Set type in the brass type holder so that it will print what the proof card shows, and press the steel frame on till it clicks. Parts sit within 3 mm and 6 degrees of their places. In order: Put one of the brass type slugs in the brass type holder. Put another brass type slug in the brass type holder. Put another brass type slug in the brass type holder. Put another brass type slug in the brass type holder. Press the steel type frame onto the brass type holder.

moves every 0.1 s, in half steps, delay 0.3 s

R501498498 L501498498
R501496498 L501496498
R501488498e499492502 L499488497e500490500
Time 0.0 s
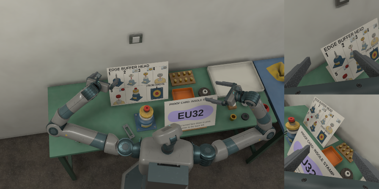C560 R627888483434555550556492582128e714921430 L466887505528558577594498466128e393909428

R499478497e500480500 L499478497e500480500
R499466497e500468500 L499466497e500466500
R500456496e500458500 L502456496e500456500
R501444498e498448504 L501444498e502448505
R501438498e496444507 L501436498e503446511
R501444498e496448507 L499444497e503450508
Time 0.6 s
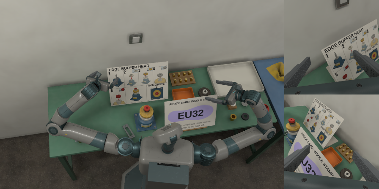C560 R627884483434555550556493582128e714916430 L465883505529558577594498466128e393904428

R499446497e497450505 L499446497e502450505
R499448497e499450502 L501448498e501450503
R499450497e499452502 L502448496e501452503
R499456497e500458500 L502454496e500456500
R501456498e499460502 L501456498e499458502
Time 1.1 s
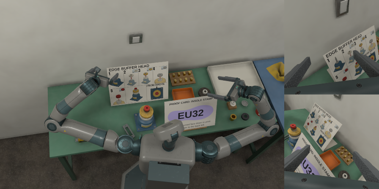C560 R627872483434555550556493582128e714905431 L465871505529558576594498466128e393892429

R501450498e499454502 L501452498e499454502
R501446498e499448502 L499446497e500448500
R500448496e499450502 L499446497e500448500
R500450496e500452500 L499448497e500450500
R499448497e499450502 L501448498e501450503
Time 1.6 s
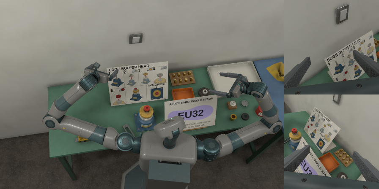C560 R627862483434555550556493582128e714894431 L466861505529558577594498466128e393882429

R501450498e500452500 L501450498e499450502
R501448498e500450500 L502448496e500448500
R499444497e499448502 L500444496e501446503
R499444497e500446500 L500444496e500446500
R499444497e499446502 L499444497e501446503
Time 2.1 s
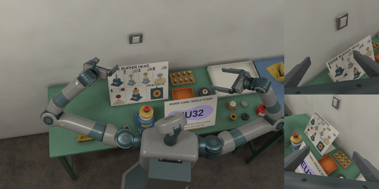C560 R627851483434555550556493582128e714883431 L466850505529558576594498466128e393871429

R501444498e500446500 L501444498e500446500
R502448496e499452502 L501448498e501450503
R502452496e500456500 L501452498e500454500
R500456496e500460500 L499456497e500458500
R499458497e500460500 L499458497e500460500
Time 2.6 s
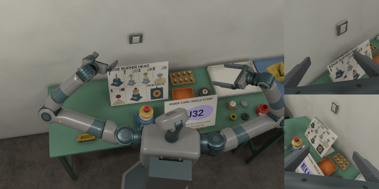C560 R627839483434555550556493582128e714872431 L466838505529558576594498466128e393859429

R499460497e500462500 L499460497e500460500
R501468498e503466495 L499466497e497462492
R501478498e504476493 L502476496e497472494
Re501492498
hold
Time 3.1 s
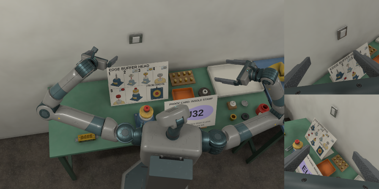C560 R627830483434555550556493582128e714863431 L465829505529558577594498466128e393851428

hold
hold
L499498497
R500496496
B499500502
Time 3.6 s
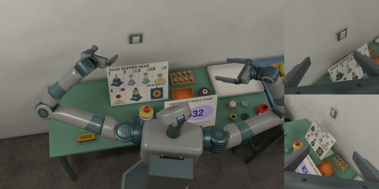C560 R627829483434555550556493582128e714862430 L466828505528558577594498466128e393849428

B496502509
B491505522
B485508535
B480511546
B475513556
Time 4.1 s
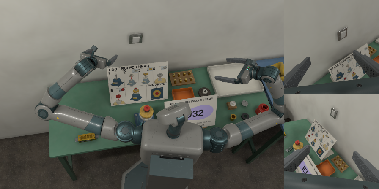C560 R625829483433555549555493583128e712861433 L463828503527558577595499468128e390849421

B472514565
B469515571
B467515575
B466516577
L503496497 B467516576
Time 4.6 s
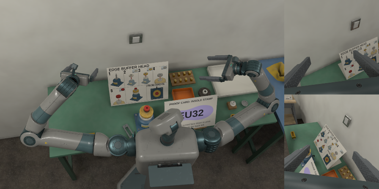C560 R594828483424555535537493593128e688861453 L432828469511558581599498488128e377849371

B468515573
B470514568
B474513561
B478511551
B483509541
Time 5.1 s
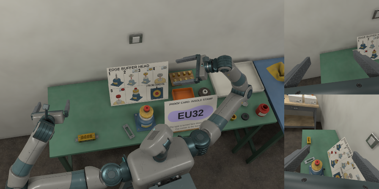C560 R555828472418556512510492599128e654861470 L402828414488558581599498516128e377849306

B488506529
B494503515
hold
hold
hold
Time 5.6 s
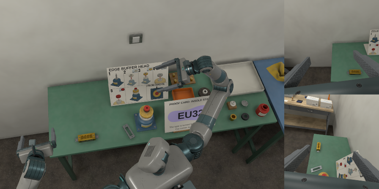C560 R534828462417556499494492600128e636862474 L393828380476557578595498531128e383849275

hold
hold
hold
hold
hold
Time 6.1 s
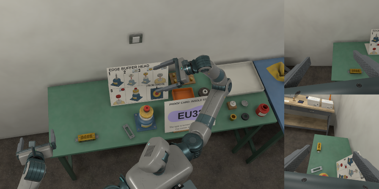C560 R534829462417555499494493600128e636861474 L393827381476558578595498531128e383849275

R531522510498510501462
R558542517494522501500
R567544518494524501500
R554532513496518502500
R535520510498512501500
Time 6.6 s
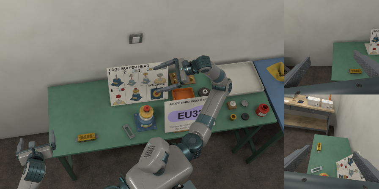C560 R536830463417555501497493600104e643864470 L393828381476558578595498531128e383849275

R525518511499508498500e555490451
R524516509497508499500e566472433
R528518505497508499500e593440399
R528514505497508499500e601402369
R526512504500508500500e582406381
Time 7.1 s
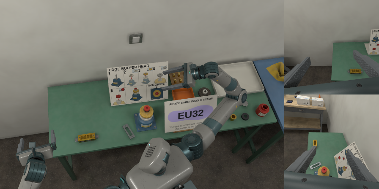C560 R546837466417555510509496600090e660863456 L394827381476558578595498531128e383849275

R523512507500510500500e552430411
R533522516500514500500e546450409
R557536529496522500500
R578550537495528498500
R589566547495534498500
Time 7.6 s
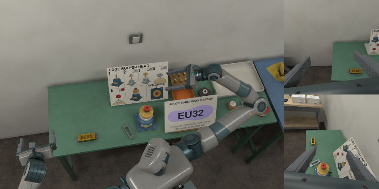C560 R552840468418556514515497599090e676847433 L394827380475558578595498531128e383849275

R589582556496538495500 L504496494
R583596568498540495500
R575604574497542493500
R569610574496542491500
R566612573495542489500
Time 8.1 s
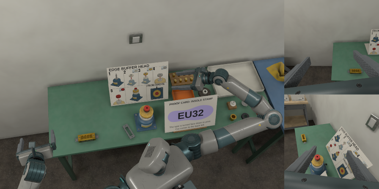C560 R568854478424557530537500593090e685838407 L394827380476558578595498531128e383849275

R564612574492542488500e484444503
R561612576492542488500e477448528
R558610579490542487500e476466553
R553608583490542487500e477492574
R548604592487542486500
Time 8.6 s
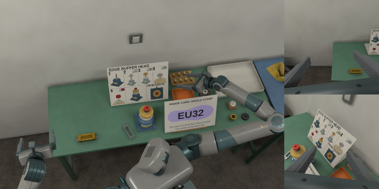C560 R582878494440563549564501577090e683828403 L394827381476558578595498531128e383849275

R545600598485544487500
R538592608483544488500
R531584613482544489500
R522580617480544489500
R515580616480544489500
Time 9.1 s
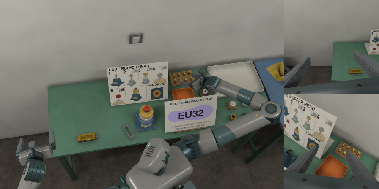C560 R593901514463573557584500554090e678833422 L394827381476558578595498531128e383849275

R510588599479542492500
R508596580480538494500
R505590550485528496500
R502576528
R500548511
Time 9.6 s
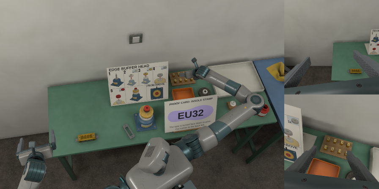C560 R598920538485584552596501526090e669861446 L394827381476558578595498531128e383849275

hold
hold
R499500498
hold
hold
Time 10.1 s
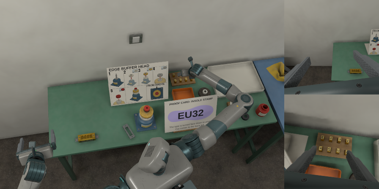C560 R599933543491587549598500517090e665869450 L394827381476558578595498531128e383849275

hold
hold
R500496496
hold
hold
hold
